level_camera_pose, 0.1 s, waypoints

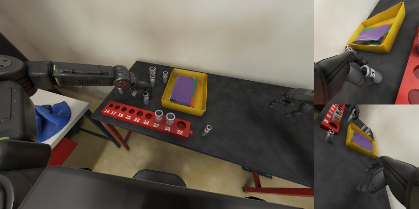R 466 325 229, 11 99 8, -61 0 80, 25, tips 12 13 105, 13 66 105, 5 37 62, -8 34 56, -18 33 50. L -66 440 403, 0 100 0, -74 0 -67, 26, tips 13 -22 104, 20 -60 105, 5 -62 105, -8 -34 48, -18 -34 44. Base. Head 8 52. Camera 503, 0 79 61, 100 0 0
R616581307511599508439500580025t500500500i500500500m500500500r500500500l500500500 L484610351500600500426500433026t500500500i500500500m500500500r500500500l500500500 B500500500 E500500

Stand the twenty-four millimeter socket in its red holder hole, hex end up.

R616581307511599509439500579025r500500499 L483606351500600500426500433011t501478492i498511497m500513496l501501500
